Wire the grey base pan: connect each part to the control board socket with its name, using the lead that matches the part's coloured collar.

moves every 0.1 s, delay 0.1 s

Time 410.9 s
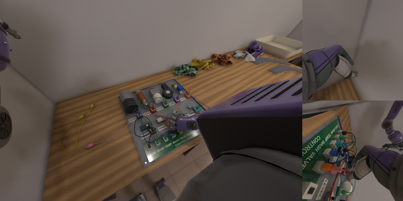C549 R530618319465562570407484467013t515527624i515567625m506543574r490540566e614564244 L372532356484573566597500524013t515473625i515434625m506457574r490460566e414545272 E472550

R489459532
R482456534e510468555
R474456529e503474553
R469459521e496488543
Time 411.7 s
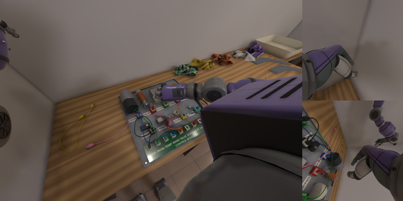C549 R511588336465566567407481470013t515527624i515567625m506543574r490540566e616551278 L372532356483573566597500524013t515473625i515434625m506457574r490460566e414545272 E472550

R469492497477510506500
R471495495473511507500
R472498493472512507500
R471500492471512506500
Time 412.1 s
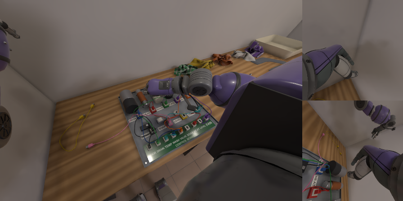C549 R498586334468582547406467492013t515527624i515567625m506543574r490540566e607560290 L372532356483573566597500524013t515473625i515434625m506457574r490460566e414545272 E472550

R471502491471512506500
R473504491472512505500
R474506490472514505500
R474508489472515504500
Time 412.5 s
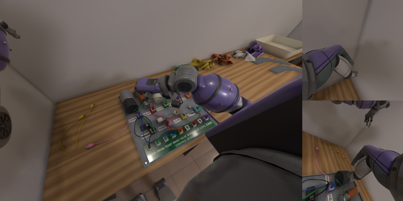C549 R487588329467593516410464524013t515527624i515567625m506543574r490540566e593575295 L372532356484573566597500524013t515473625i515434625m506457574r490460566e414545272 E472550

R474510488473515504500
R473511487474516503500
R472513486475517503500
R470516483476519503500
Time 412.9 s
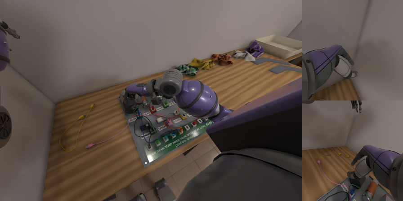C549 R475592323462592488421475556013t515527624i515567625m506543574r490540566e578587296 L372532356484573566597500524013t515473625i515434625m506457574r490460566e414545272 E472550

R469520481477521504500
R467524478479523505500
R465527476482525507500
R462532474486524508500
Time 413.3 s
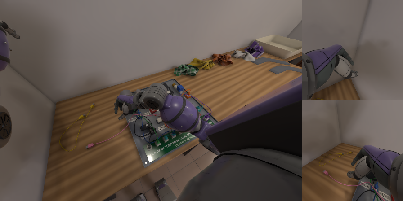C549 R461601314450582473444493582013t515527624i515567625m506543574r490540566e563599286 L372532356484573566597500524013t515473625i515434625m506457574r490460566e414545272 E472550

R461536473490521508500e474517447
R461540473494513506500e485508471
R464541476498505503500e492501497
R470541482500501501500e493500506
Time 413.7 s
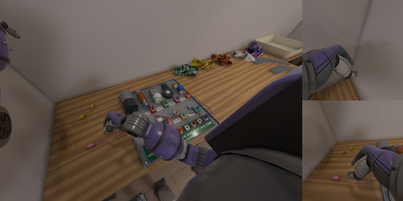C549 R444616303436573476466501594013t515527624i515567625m506543574r490540566e551607268 L372532356484573566597500524013t515473625i515434625m506457574r490460566e414545272 E472550

R476537488e490501500
R483531493e490501495
R489522497e493501495
R495512499
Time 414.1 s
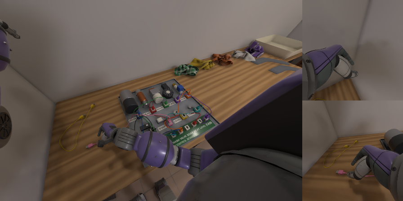C549 R435630298436573477466500594013t515527624i515567625m506543574r490540566e547607267 L372532356484573566597500524013t515473625i515434625m506457574r490460566e414545272 E472550

hold
hold
hold
R487505496500496500500
